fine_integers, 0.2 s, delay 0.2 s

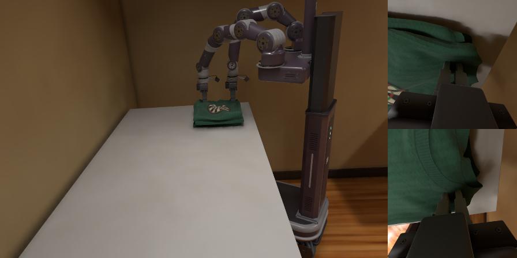R 386 -48 62, 1 0 -100, 49 -87 0, 14. L 542 37 61, -1 0 -100, 51 -86 0, 12. Base. Camera -429 1546 657, 53 -75 -40, -83 -55 -8
38619,-4849,6169,-30358,-7972,-135,1376,54220,3678,6133,-30288,-8275,89,1167,0,0,0

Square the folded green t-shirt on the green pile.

37483,-5690,5976,-30374,-7993,-31,1379,54248,3667,6060,-30294,-8257,47,1178,4,-14,-3
